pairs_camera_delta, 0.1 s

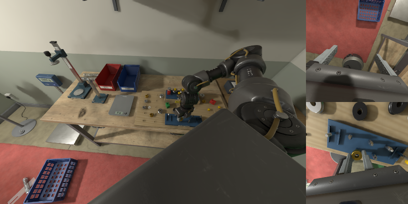R 192 112 702, 0 63 77, 91 -32 26, 29. L -862 406 300, 0 63 78, 9 -78 62, 110. Base. Head -32 52. Camera 697, -1 -63 -78

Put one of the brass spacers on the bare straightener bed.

R: position x=+0 y=+4 z=+4 grip=-11 | L: position x=+2 y=+6 z=+2 rotation rx=-0.7 ry=+0.3 rz=-0.3
